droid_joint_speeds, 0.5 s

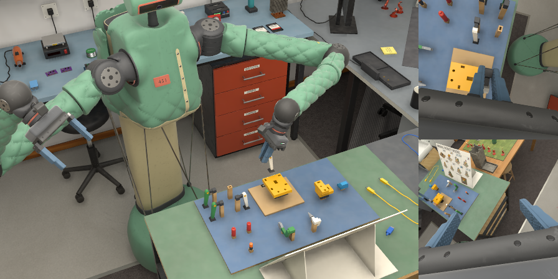R joints 25 73 25 118 -81 93 6, 576 -550 550, 63 38 -67, 47 -88 -6, 110. L joints 76 50 -77 123 -84 76 -33, 619 94 191, -9 -39 -92, -97 23 0, 14. Torso joints 703. Base. Camera 1599 -786 1395, -64 42 -65, 58 81 -4

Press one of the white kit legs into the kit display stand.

[0.00, -0.01, 0.00, 0.00, 0.00, 0.00, -0.01, 0.00, -0.13, 0.15, -0.06, -0.12, -0.04, -0.09, -0.31, 1.00, 0.000, 0.000, 0.000, 0.000]
